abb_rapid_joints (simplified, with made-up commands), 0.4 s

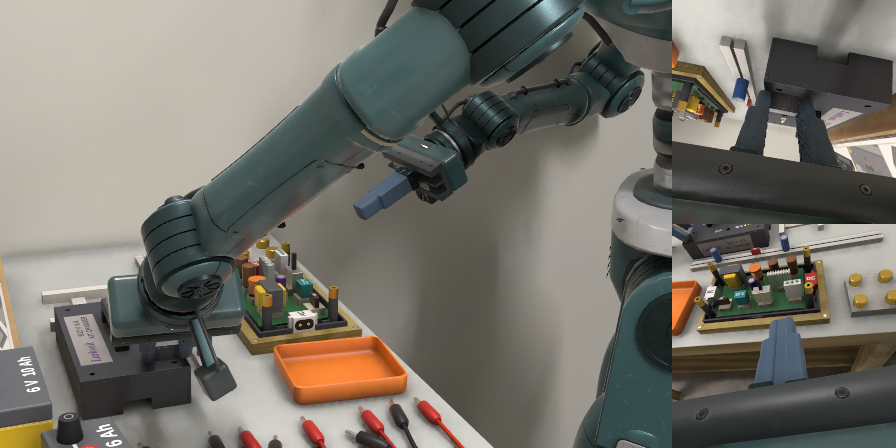R joints 17 36 -68 117 -2 -32 35, 364 26 99, 55 69 -47, 79 -62 1, 0. L joints 35 79 -76 84 -30 32 -98, 421 406 57, 45 -55 -70, 77 64 0, 25. Torso joints 509. Base. Camera -40 1138 451, 35 -89 -30, -93 -38 3
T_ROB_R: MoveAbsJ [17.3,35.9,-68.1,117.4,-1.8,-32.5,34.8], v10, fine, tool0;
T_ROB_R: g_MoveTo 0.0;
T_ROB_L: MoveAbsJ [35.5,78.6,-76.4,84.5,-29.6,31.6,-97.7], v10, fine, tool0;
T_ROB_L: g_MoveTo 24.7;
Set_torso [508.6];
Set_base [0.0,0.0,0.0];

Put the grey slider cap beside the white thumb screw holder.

T_ROB_R: g_MoveTo 0.1;
T_ROB_L: MoveAbsJ [39.8,81.9,-77.8,89.8,-39.0,30.8,-89.5], v60, fine, tool0;
T_ROB_L: g_MoveTo 18.5;
